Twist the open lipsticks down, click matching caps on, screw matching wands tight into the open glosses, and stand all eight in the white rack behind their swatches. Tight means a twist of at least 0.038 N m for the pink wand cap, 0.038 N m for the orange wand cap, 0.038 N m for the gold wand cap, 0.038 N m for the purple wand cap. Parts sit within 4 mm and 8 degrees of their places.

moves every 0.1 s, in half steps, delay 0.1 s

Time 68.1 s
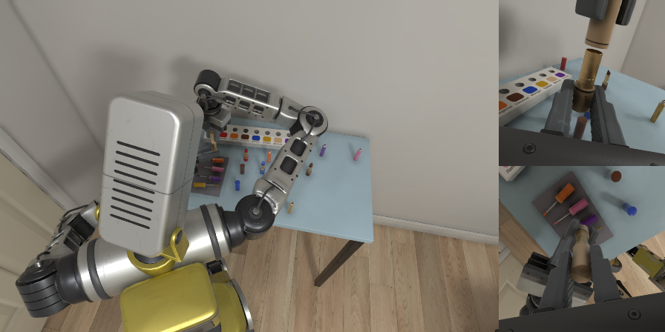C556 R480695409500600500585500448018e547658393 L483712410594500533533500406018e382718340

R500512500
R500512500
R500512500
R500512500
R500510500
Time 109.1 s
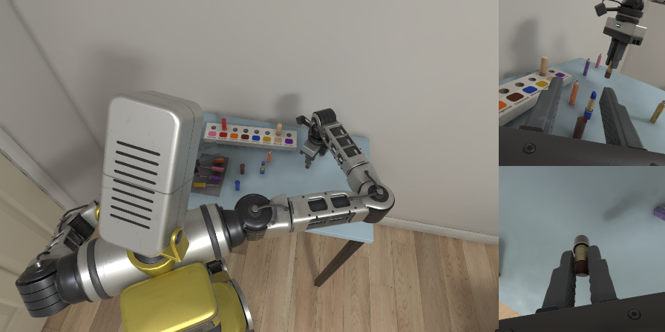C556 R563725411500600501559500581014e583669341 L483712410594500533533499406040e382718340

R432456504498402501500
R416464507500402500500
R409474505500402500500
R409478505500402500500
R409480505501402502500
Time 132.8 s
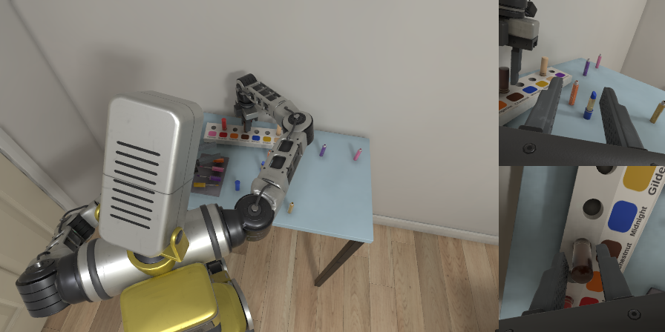C556 R507736457501600500537500407030e542667396 L483712410594500533533499406040e382718340

R500498500
R500482500
R500462500500498500500e503476497
R501450497501478502500
R502450493500450500500
R507458483500426500500
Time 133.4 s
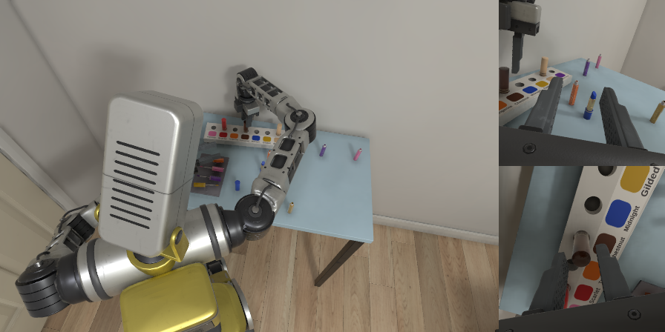C556 R507728457500600500547500412030e543663396 L483712410594500533533499406040e382718340

R509468472500414500500
R517482456500408500500
R521494442500406500500
R523502435498406501500
R523504435497406499500
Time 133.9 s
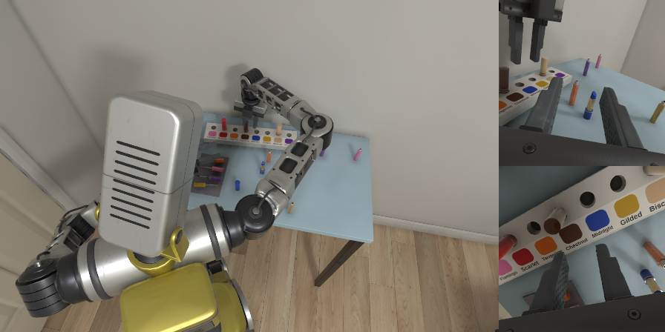C556 R511723446500600501597500474030e553661389 L483712410594500533533499406040e382718340

R521506436499406498500
R521508436500406500500
R523508435498406501500e540502457
R523508437498408501500
R521508438498408501500
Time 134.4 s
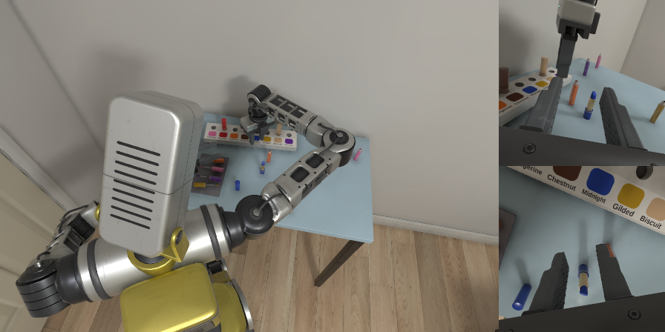C556 R517724429500600500582500557030e565663378 L483712410594500533533499406040e382718340

R521508438500408500500
R519506443500418500500
R518504452498430501500
R512504466498448501500
R508504478500466500500
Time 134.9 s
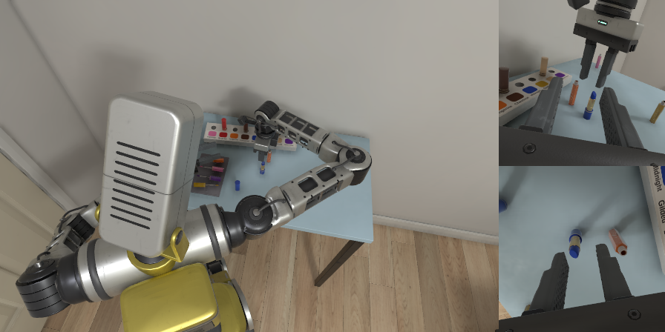C556 R522726414500600500522500597030e574666366 L483712410594500533533499406040e382718340

R504502488500482500500
hold
hold
hold
R500520500499500498500
R500540500
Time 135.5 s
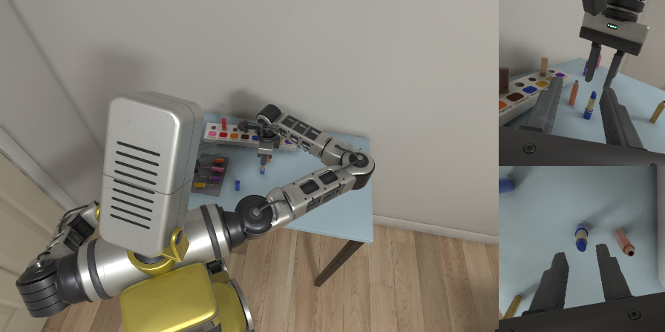C556 R522726412500600500511500599030e576667363 L483712410594500533533499406040e382718340

R500550500
R500548500
R499538498
R500526500
R500514500
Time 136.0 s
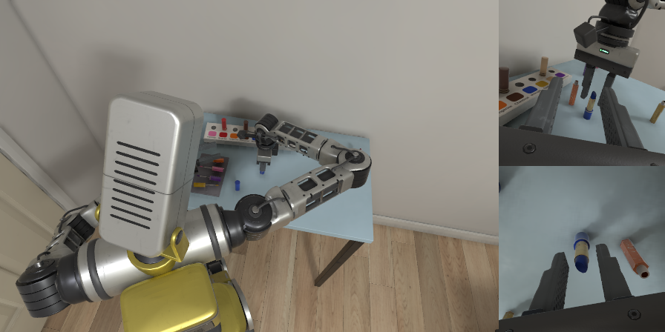C556 R522738412501600500511500599030e575668365 L483712410594500533533499406040e382718340

R500506500500500500480
hold
hold
hold
R500496500
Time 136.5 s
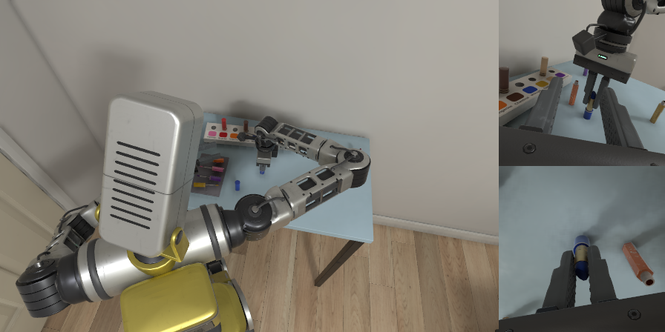C556 R522740412501600500511500599014e575668365 L483712410594500533533499406040e382718340

R496480499
R489462499500492500500
R483456499498464501500
R477454501498434501500
R467452503500416500500
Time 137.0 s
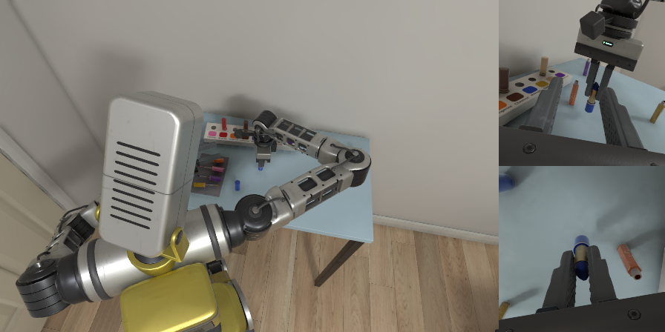C556 R520732412500600499493501600014e575667366 L483712410594500533533499406040e382718340

R459448503500410500500e482482527
R455448505500408500500e479478530
R455452505500406500500e474478534
R453454505500406500500e472480535
R449452507498406501500
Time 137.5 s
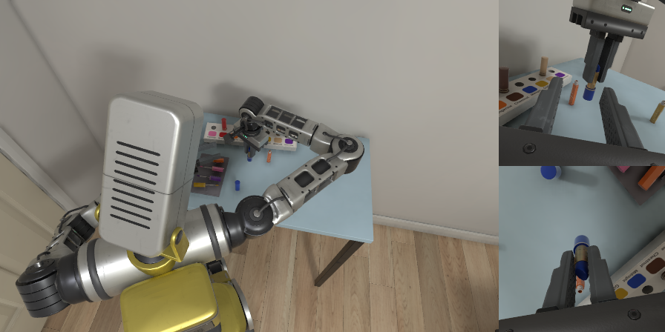C556 R509719413501600500421500561014e570663373 L483712410594500533533499406040e382718340

R446452503498406501500
R446456501500406500500
R447464499501406502500
R448472496501406502500e465480529
R449480492500408500500e467478526
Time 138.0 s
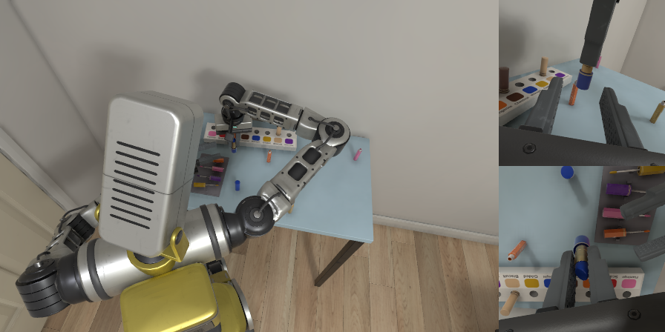C556 R494707413500600500402500479014e561658382 L483712410594500533533499406040e382718340

R451484491500410500500
R459492491500420500500
R465498491500436500500
R469502489500460500500
R471502489500482500500
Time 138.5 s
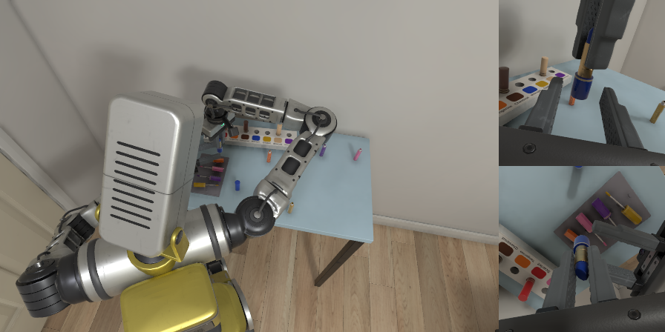C556 R483705411500600500440500420014e552655389 L483712410594500533533499406040e382718340

R483502493
hold
R500500500
hold
L500500500500500500460
hold
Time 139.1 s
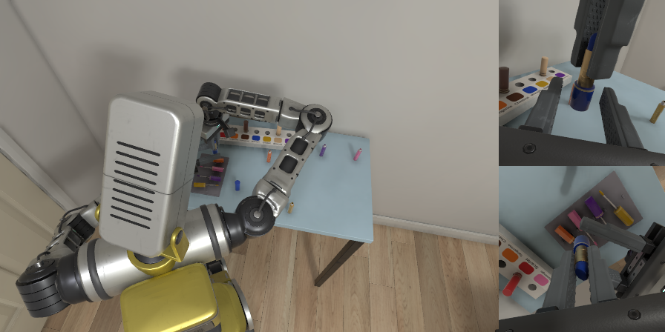C556 R480705409500600500443500418014e549655391 L483712410594500533533499406040e382718340

hold
hold
R500500500500506500500
R500500500500542500500
R500500500500582500500e499490498
